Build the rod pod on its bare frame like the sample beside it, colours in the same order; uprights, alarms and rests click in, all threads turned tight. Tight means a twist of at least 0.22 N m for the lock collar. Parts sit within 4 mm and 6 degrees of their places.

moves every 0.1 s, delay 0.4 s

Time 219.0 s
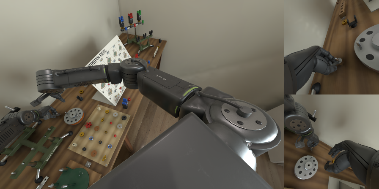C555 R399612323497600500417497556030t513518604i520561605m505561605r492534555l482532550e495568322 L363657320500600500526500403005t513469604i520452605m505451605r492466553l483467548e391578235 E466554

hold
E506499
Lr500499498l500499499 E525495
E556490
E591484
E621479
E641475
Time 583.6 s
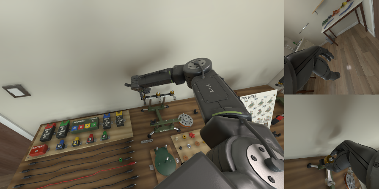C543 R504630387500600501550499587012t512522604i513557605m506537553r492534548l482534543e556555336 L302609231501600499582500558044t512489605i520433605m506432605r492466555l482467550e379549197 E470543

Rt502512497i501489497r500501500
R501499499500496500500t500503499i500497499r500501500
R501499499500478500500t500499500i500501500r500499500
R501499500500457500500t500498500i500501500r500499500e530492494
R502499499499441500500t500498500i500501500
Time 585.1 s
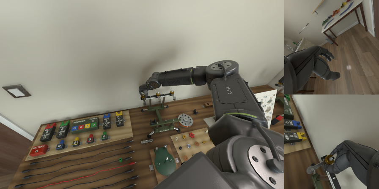C543 R503631387503600499427503568020t513517604i513562605m506537557r491534551l481534544e574554331 L302609231501600499582500558044t512489605i520433605m506432605r492466555l482467550e378549197 E470543

R499499497500474503500m500500501r500500502
R500499498m500500501
Rl500500501
hold
Rl500501501
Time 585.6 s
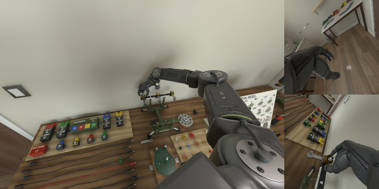C543 R503631387501600500400501505020t513516604i513562605m505537561r492534554l482532548e570564332 L302609231500600499582500558044t512489605i520433605m506432605r492466555l482467550e378549197 E470543

Rt500505500i500495500
R501500499500501500500
Rt500505500i500495500
R502500499500502500500t500499500i500495500
R502500499500512500500t500504499i500496499
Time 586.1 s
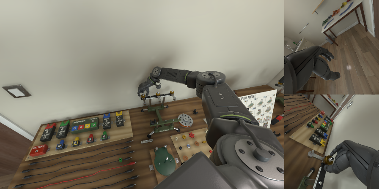C543 R503631387500600500400500500020t513517604i513562605m505537562r492533555l482532550e568565332 L302609231500600499582500558044t512489605i520433605m506432605r492466555l482467550e378549197 E470543

R502500499500531499500t501511497i501490497m500500498r500501498l500500499e516485496
R502500499500546499500t502518495i502484495m500500497r500500497l500500498
R502499499501551500500t503518495i503483495l501500498
R501499498501550501500m500500497r500500498l501500498
R500499498500548502500i502482494r500500498l501501498e501483500 Le500500502
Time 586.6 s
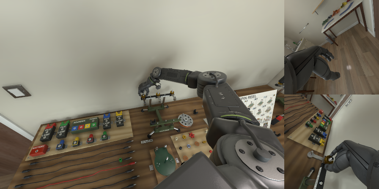C543 R503631387501600500400501507014t512520604i513557605m505537562r492534555l482533550e569565332 L302610231501600499582500558044t512489605i520433605m506432605r492466555l482467550e379549197 E470543

R500499498500550502500m500500497r500500498
R500499499501555501500r500500498l500500498
R501499500502560500500
R500498501502563500500t504517495m500500498r500500498l500500498e472506510
R500498501502565500500e460503513
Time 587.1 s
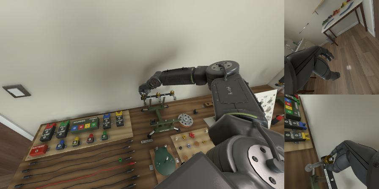C543 R504631387502600499427502569012t511522604i513557605m505537558r492534552l483533547e575554331 L302609231500600499582500558044t512489605i520433605m506432605r492466555l482467550e378549197 E470543

R500499501502565500500e453502513
R501499500501556500500m500501498r500501499l500501499e455499511
R501498499501537499500
R501498498
hold
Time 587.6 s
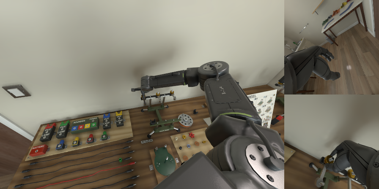C543 R503631387500600499503501600012t512522604i512556605m506537555r492534549l482534544e568556333 L302609231500600499582500558044t512489605i520433605m506432605r492466555l482467550e378549197 E470543

Rr500501499l500501499
hold
hold
hold
hold
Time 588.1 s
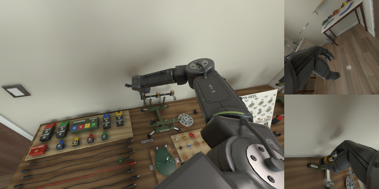C543 R504630387501600500543499590013t512522604i512556605m506538553r492535548l482535543e557555336 L302609231500600499582500558044t512489605i520433605m506432605r492466555l482467550e379549196 E470543

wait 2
Rt501510498i502490498
R501499499500496500500t500501500i500499500
R501499499500479500500t500499500i500501500
R502499499500459501500t500498500i500501500e529496495
R502499499499444501500t500498500i500501500
R502499499499438501500t500497500i500502500
R502500498499436500500i500503500e531494490 Le500500503
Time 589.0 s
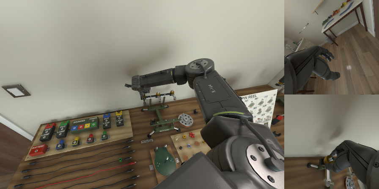C543 R503630387501600500541499591014t512521604i512558606m506538553r492535547l482535543e557555336 L302609231501600499582500558044t512489605i520433605m506432605r492466555l482467550e379549196 E470543

R502500498500436501500
R501499500500441501500e515499494
R501498501501447502500m500499502r500500501l500500501
R501498502501451502500
R501498501501451502500m500499505r500500503l500499503
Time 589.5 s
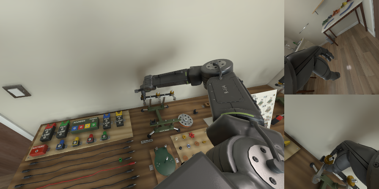C543 R503631386502600499465502594019t513518604i512561606m506538553r492535547l482535543e570554333 L302609231500600499582500558044t512489605i520433605m506432605r492466555l482467550e378549197 E470543

R501498500500447501500m500500505r500499503l501498504
R500498499500445502500m500500505r500499506l500499503
R499498498500457503500m500500504
Rl500500501
Rr500500502l501499503
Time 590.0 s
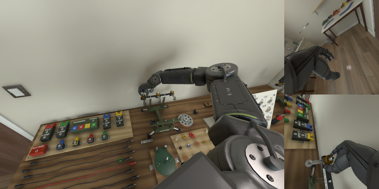C543 R504631387502600500410502545019t512517604i512562606m506537557r492535549l482535545e574556331 L302609231501600499582500558044t512489605i520433605m506432605r492466555l482467550e378549197 E470543

Rm500500501
hold
hold
R501500500t500505500i500494500
R501501500500501499500
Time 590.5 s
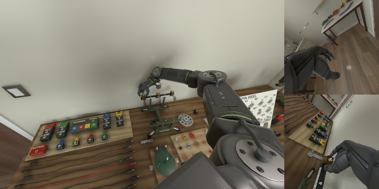C543 R503630387500600500400500501019t512517604i512562606m506536561r492534555l482533549e570564332 L302609231501600499582500558044t512489605i520433605m506432605r492466555l482467550e379549197 E470543

Ri500494500
R502500499500505499500
R502500499500521500500t501509498i502489497m500500499r500500498l500500499e510488498
R502501500500540500500t502516496i503483495m500500497l500500498
R502501500501550500500t502518495i503482494r500500497
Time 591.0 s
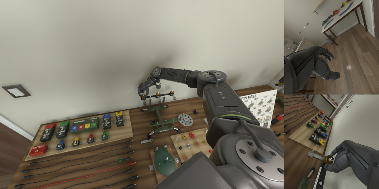C543 R503630387500600500400500501015t513520605i512558606m506536562r492534556l482533550e569564332 L302609231501600499582500558044t512489605i520433605m506432605r492466555l482467550e378549197 E470543

R502500498501551501500t502518495i502482494m500500497l501500498e509475498
R502500498501548501500t503518495m500500497r500500498l501500498
R501500498500548501500r500500498
R501500499500552501500m500500497r499500498l500500498
R501500500501558501500
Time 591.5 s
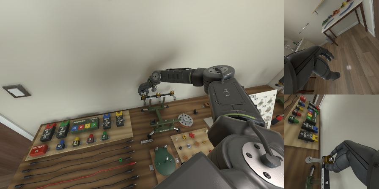C543 R504631387502600500409502542012t512522604i513556605m506536559r492534553l482533548e573559332 L302609231501600499582500558044t512489605i520433605m506432605r492466555l482467550e378549197 E470543

R501499501502562501500t504518495m500500498r500500498l500500498
R501499501502564500500
R501499500502565500500t505518495m500501498r500501498l500501499e457504513
R501499500502563500500
R501499499501547499500
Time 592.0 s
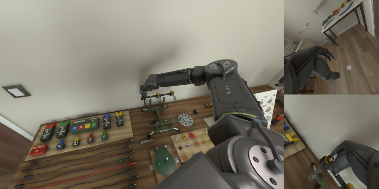C543 R504631386501600498460502592012t511522604i512556605m506537555r491534550l482533545e573554332 L302609231500600499582500558044t512489605i520433605m506432605r492466555l482467550e378549197 E470543

R501499499501527499500
R501499498500511499500r500501499l500501499
hold
hold
hold
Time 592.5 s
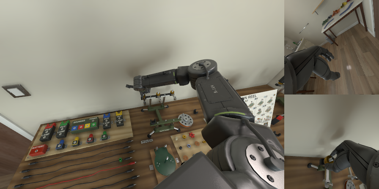C543 R504630387500600500539500592012t512522604i512556605m506538553r492535548l482534544e560555335 L302609231501600499582500558044t512489605i520433605m506432605r492466555l482467550e379549197 E470543

Rt502510498i502490498
R501500500500496500500t500501500i500499500
R501500500500478500500t500499500i500501500e513495498
R501500500499457500500t500498500i500501500
R501500499499442500500t500498500i500501500
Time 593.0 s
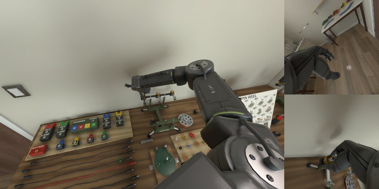C543 R504630387501600500544499590012t512522604i512556605m506538553r492536548l482535543e557556336 L302609231500600499582500558044t512489605i520433605m506432605r492466555l482467550e378549197 E470543

R503500499499435500500t500498500i500502500e540494489 Le500499503
R503499499499434501500t500497500i500503500
R503499499499435501500i500503500m500500501r500500501l500500501
R501498500500441502500m500499504l500498502
R501498501501446502500m500500505r500498505l500498504e507507497
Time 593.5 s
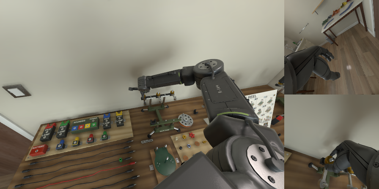C543 R503631387502600499500501600016t512519605i512559606m506538553r492536548l482535543e564555335 L302609231501600499582500558044t512489605i520433605m506432605r492466555l482467550e379549197 E470543

R500497502501450502500m500500505l500499503e505524497
R501498502501450502500m499500505r500500503
R501499500500445502500r500501503l501500501
R501499499500440502500r500500502l501500501
R500499498500451503500m500500502r500499502l500500501
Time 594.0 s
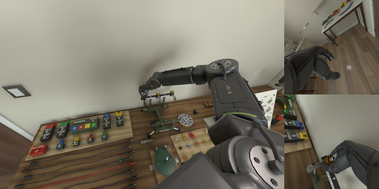C543 R504631386502600499424503565020t512516605i512562606m506537557r492534551l482533546e574553331 L302609231501600499582500558044t512489605i520433605m506432605r492466555l482467550e378549197 E470543

R499498498500470503500l500500501
Rr500500501l500500501
R501499498l500500501
Rl500500501
Rl500500501
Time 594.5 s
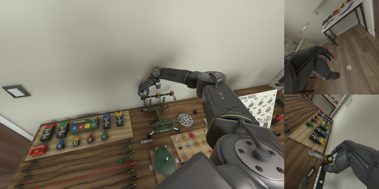C543 R504631387501600500400501498020t512516605i512563606m505537562r492534555l482533548e569565332 L302609231500600499582500558044t512489605i520433605m506432605r492466555l482467550e378549197 E470543

hold
hold
R501500500
R501500500500500499500
hold
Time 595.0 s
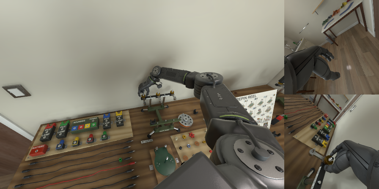C543 R503631387500600500400500492020t512516605i512563606m505537562r492534555l482533549e567566333 L302609231500600499582500558044t512489605i520433605m506432605r492466555l482467550e378549197 E470543

hold
hold
R501499498500501501500t500505500i500493500
hold
R502499498t500505500i500492500
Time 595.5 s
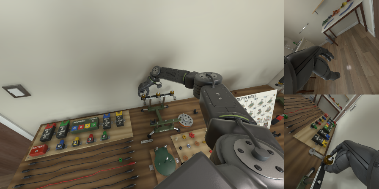C543 R503631387501600500400501492020t512516605i512563606m505537562r492534555l482533550e566566333 L302609231500600499582500558044t512489605i520433605m506432605r492466555l482467550e378549197 E470543

R502499498500505501500t500501500i500496499
R502499498500522500500t501507498i501490497m500500499r500500499e516490496
R502500499500541500500t502515496i503484495m500500497r500500497l501500498
R502499499501552500500t502519494i503482493
R502499498501554501500t503518495i503482494m500500497
R501499497501552501500m500500497r500500498l500500498
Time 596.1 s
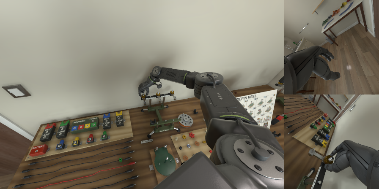C543 R504631387500600500400500494014t512520605i512557606m505537563r492534555l482533550e567566333 L302609231500600499582500558044t512489605i520433605m506432605r492466555l482467550e378549197 E470543

R501499498500550502500r500500498
R501499498500552501500m500500497r500500498l500500498
R500498499501557501500
R500498500502563500500t505515496m500500498r500500498l500501498
R501498500502566500500m500500498r500500498
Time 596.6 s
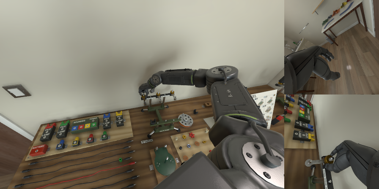C543 R504631387501600500416501555012t511522604i513556605m505537558r492534552l482533547e576558331 L302609231501600499582500558044t512489605i520433605m506432605r492466555l482467550e378549197 E470543

R500498500502567500500e459506513
R500499499501566500500e449498514
R500498499501552499500t505516495m500501498r499501499l500501499
R500498499501532499500
hold
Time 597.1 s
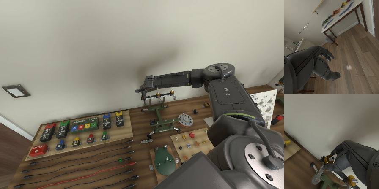C543 R504631386500600499482501598012t511522604i514556606m505537555r492534549l482534544e571557332 L302609231500600499582500558044t512489605i520433605m506432605r492466555l482467550e378549197 E470543

hold
Rr500501499
hold
hold
hold
